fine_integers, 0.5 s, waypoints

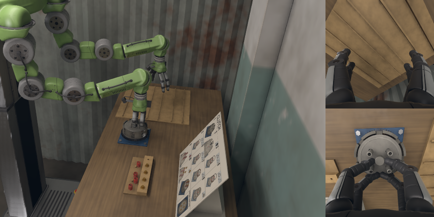R 542 -18 75, -1 0 -100, 0 100 0, 19, tips 18 -17 146, 18 18 146, -18 7 143, -18 -7 142. L 593 342 121, 0 0 -100, -71 71 0, 126, tips 18 76 146, 18 -76 146, -18 -71 147, -18 72 147. Base. Camera 716 -1354 975, -4 86 -51, 99 9 8
54162,-1785,7519,-65,-31332,-36,1904,1833,-1718,14601,1842,1786,14623,-1843,666,14253,-1843,-668,14233,59298,34201,12137,12053,-28986,38,12610,1836,7621,14597,1842,-7552,14622,-1842,-7143,14668,-1842,7152,14662,0,0,0

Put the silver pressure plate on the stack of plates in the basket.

54165,-1814,7440,-56,-31426,91,2529,1833,-1975,14599,1842,2139,14631,-1842,1451,14353,-1842,-1375,14327,59296,34101,12176,12082,-29007,22,12610,1836,7574,14604,1842,-7634,14567,-1842,-7105,14678,-1842,7186,14670,4,-3,-3
